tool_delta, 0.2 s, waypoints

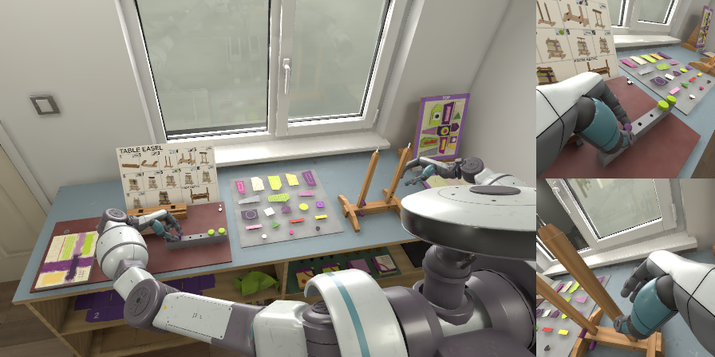R 619 920 1051, -80 58 -16, -20 0 98, 38, tips 22 29 153, 30 87 155, 6 87 155. L -346 1033 812, 65 74 -17, -25 0 -97, 1, tips 21 -42 153, 24 -72 155, 9 -54 82. Base. Camera 1112, 1 67 75, 100 -2 0

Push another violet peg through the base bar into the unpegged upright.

R500500500500500500501t500500500m500500500 L513500485500500500499t501487496i502513495m500500497 B500500500
